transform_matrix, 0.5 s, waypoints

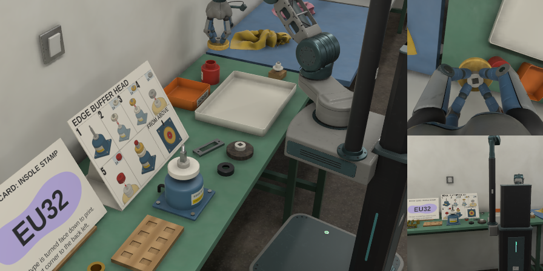R 673 -214 156, 1 0 -100, 32 95 0, 29, tips 0 -24 157, 25 0 157, 0 24 157, -23 0 157. Base. Camera -439 1491 1030, 47 -68 -55, -82 -57 0
matrix: -0.947 0.322 0.009 0.673 0.322 0.947 -0.004 -0.214 -0.010 -0.001 -1.000 0.156; gripper: 0.029; thumb: 0.000 -0.024 0.157; index: 0.025 0.000 0.157; middle: 0.000 0.024 0.157; ring: -0.023 0.000 0.157
base: 0.000 0.000 0.000

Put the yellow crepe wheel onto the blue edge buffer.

matrix: -0.987 0.162 0.001 0.621 0.162 0.987 0.003 -0.111 0.000 0.003 -1.000 0.210; gripper: 0.014; thumb: 0.000 -0.006 0.148; index: -0.004 0.000 0.141; middle: 0.000 -0.005 0.141; ring: 0.004 0.000 0.141
